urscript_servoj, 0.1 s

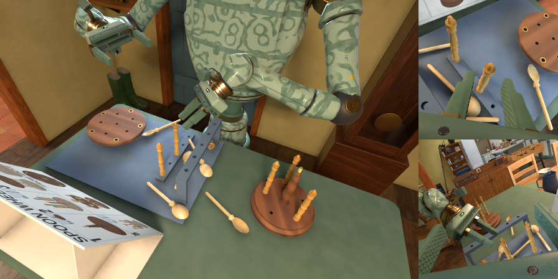R joints -9 43 12 126 -81 68 -70, 360 -202 310, 34 94 -7, 92 -35 -15, 110. L joints 39 28 -71 126 41 -80 -119, 375 -25 155, 50 -54 -68, -73 -69 0, 34. Torso joints 470. Camera 833 224 581, -68 -25 -69, -41 91 6
servoj([-0.1506, 0.7431, 0.2024, 2.1938, -1.4110, 1.1808, -1.2243]) # right
rq_move(0) # right
servoj([0.6796, 0.4866, -1.2381, 2.1934, 0.7105, -1.4000, -2.0827]) # left
rq_move(177) # left
set_torso([0.470])

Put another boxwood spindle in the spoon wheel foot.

servoj([0.6840, 0.4503, -1.2557, 2.1091, 0.6765, -1.3394, -2.1173]) # left
